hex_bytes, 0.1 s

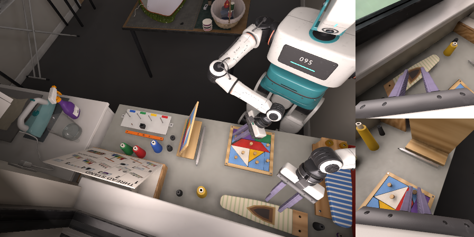R 174 945 368, -51 86 -4, -8 0 100, 14. L 255 816 41, -40 82 -41, -71 0 70, 42. Base. Camera 1013, -13 88 46, 99 14 0

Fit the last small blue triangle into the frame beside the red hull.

7E880182B800800800F14800800800800800800ABB800800800
